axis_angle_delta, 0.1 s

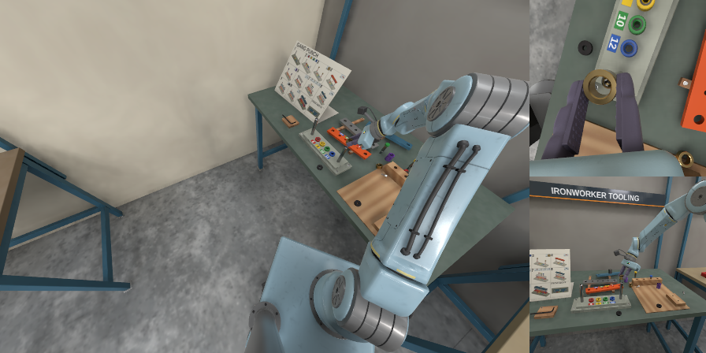R 637 59 164, 11 59 -80, 98 -19 0, 26. Camera 5 210 699, 51 20 -84, 36 -93 0

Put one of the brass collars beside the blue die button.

position: 0.1 0.0 -0.5; rotation: 0.37 -0.93 -0.04 0.2; gripper: 0.1
